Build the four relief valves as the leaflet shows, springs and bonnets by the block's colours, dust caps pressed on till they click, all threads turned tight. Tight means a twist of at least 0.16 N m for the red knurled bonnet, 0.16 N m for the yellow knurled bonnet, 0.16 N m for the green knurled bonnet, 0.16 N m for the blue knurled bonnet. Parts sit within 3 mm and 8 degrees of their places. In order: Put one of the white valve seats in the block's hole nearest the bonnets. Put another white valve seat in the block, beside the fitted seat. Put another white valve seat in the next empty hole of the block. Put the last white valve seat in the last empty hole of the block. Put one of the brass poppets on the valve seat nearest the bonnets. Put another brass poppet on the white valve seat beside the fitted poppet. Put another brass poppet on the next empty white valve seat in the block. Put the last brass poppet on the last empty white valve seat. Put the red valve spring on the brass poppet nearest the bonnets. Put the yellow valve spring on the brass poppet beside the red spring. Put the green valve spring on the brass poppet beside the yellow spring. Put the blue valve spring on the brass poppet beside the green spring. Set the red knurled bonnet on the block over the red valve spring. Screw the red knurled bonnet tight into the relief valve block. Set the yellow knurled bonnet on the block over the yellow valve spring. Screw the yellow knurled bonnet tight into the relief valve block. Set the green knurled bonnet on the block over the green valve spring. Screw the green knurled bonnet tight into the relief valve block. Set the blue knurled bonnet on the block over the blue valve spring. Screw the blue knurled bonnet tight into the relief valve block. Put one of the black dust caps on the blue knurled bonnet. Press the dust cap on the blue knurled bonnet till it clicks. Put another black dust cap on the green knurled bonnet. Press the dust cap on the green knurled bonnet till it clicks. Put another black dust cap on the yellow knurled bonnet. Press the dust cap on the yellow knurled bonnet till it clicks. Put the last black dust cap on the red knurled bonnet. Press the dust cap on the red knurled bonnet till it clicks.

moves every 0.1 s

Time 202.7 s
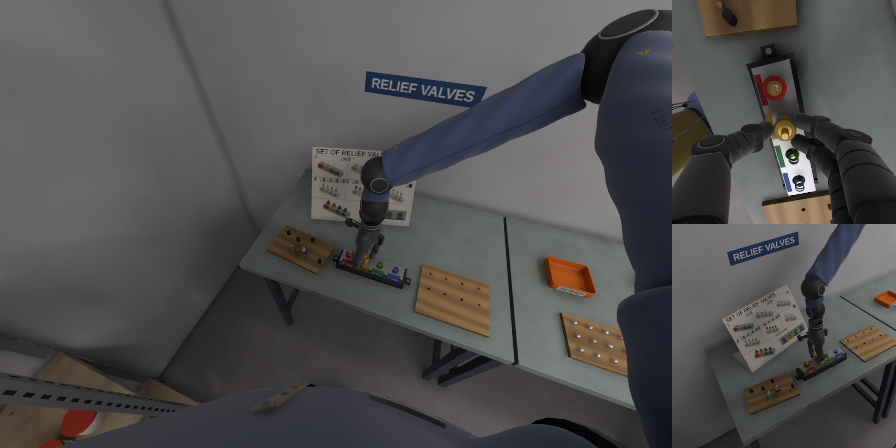C550 R525687369500600499565501576022t500476677i515521678m485520678e609532358

R498499500501546500500t500511497i500492498m500493498
R499499500500549500500m500494498
R499499500500549500500t500509497e508514498
R499499501500549500500
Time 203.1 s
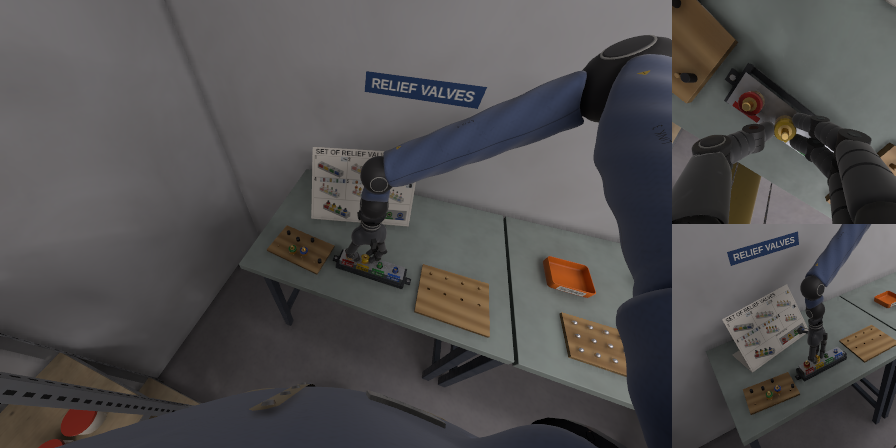C550 R525687369500600500599500516020t500477677i515520678m485519677e613539357

R499499501500549500500
R500499500500549500500
R500499500500550500500e507516497
R500499501500550500500
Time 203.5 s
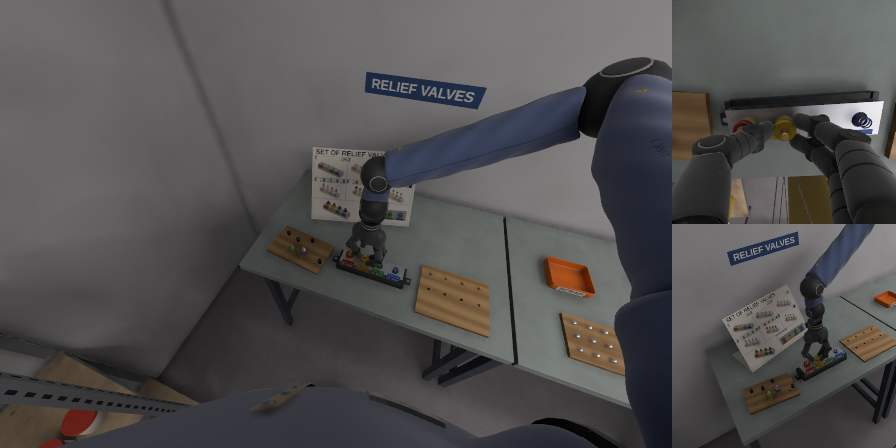C550 R525687369500600500584500446020t500477676i515520678m485519677e617546356

R500499500500549500500
R501499500501549500500e508514497
R501499500501549499500
R501499500500549500500
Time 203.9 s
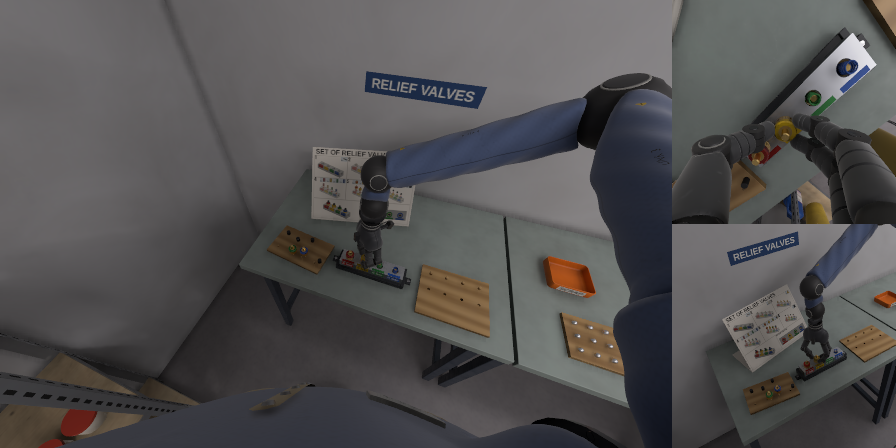C550 R525687369500600500527500404020t500477676i515520678m485519677e620551355

R501499500500548500500e506509497
R501499499500547500500e502501499
R500499499500546500500
R501499499500547500500
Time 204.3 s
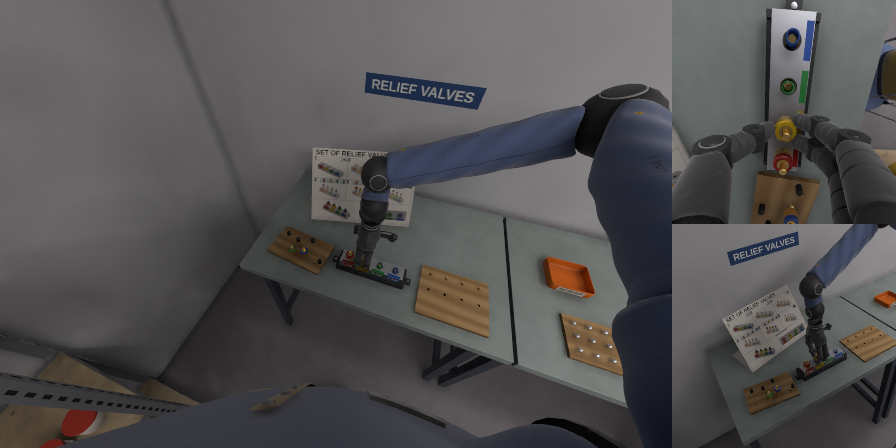C550 R525688369500600500459500409020t500478676i515520678m485520677e621555354

R501499499500549500500e507513496
R501499498500550500500
R500499498500548500500
R500499498500541500500e504509497
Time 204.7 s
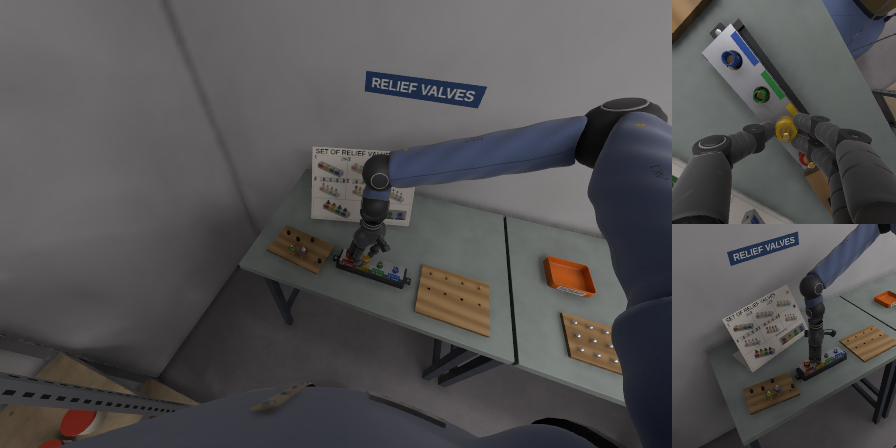C550 R526687369500600500409500459020t500478676i515521678m485520678e624560353

R500499498500532500500
R499499498500519499500
hold
R499499499
